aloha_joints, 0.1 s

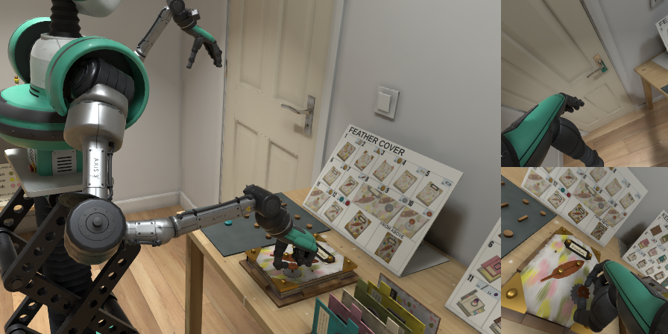R joints -30 40 27 114 41 -57 12, 362 -466 46, -1 1 -100, 98 -22 -1, 12, tips 18 27 107, 17 65 108, 6 44 63, -10 42 56, -22 42 51. L joints 58 30 -14 103 36 -112 20, 537 259 382, 0 0 -100, -100 0 0, 96, tips 15 12 123, 21 -106 124, 4 -106 125, -13 -107 122, -28 -104 102. Torso joints 321. Base. Camera -260 -1100 651, 56 74 -38, 81 -58 7
[1.021, 0.532, -0.238, 1.795, 0.624, -1.953, 0.341, 1.00, 0.015, 0.012, 0.123, 0.021, -0.106, 0.124, 0.004, -0.106, 0.125, -0.013, -0.107, 0.122, -0.028, -0.104, 0.102, -0.518, 0.706, 0.477, 1.996, 0.713, -1.001, 0.204, 0.13, 0.018, 0.027, 0.107, 0.017, 0.065, 0.108, 0.006, 0.044, 0.063, -0.010, 0.042, 0.056, -0.022, 0.042, 0.051, 0.321, 0.000, 0.000, 0.000]

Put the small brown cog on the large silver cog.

[1.021, 0.531, -0.238, 1.795, 0.624, -1.953, 0.341, 1.00, 0.015, 0.012, 0.123, 0.021, -0.106, 0.124, 0.004, -0.106, 0.125, -0.013, -0.107, 0.122, -0.028, -0.104, 0.102, -0.515, 0.702, 0.486, 1.974, 0.757, -0.991, 0.190, 0.00, 0.019, 0.041, 0.100, 0.020, 0.051, 0.101, 0.006, 0.044, 0.063, -0.010, 0.042, 0.056, -0.022, 0.042, 0.051, 0.321, 0.000, 0.000, 0.000]
